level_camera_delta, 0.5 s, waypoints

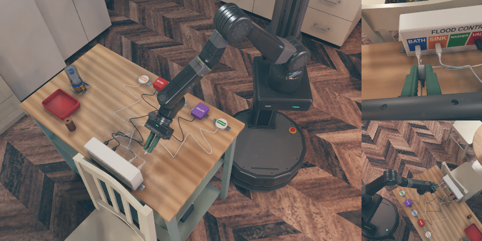R -200 1109 651, -51 61 -62, -77 0 63, 12. Base. Camera 1202, -5 81 58, 100 6 0

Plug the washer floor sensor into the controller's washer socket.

R409513528500498500488 B500500500
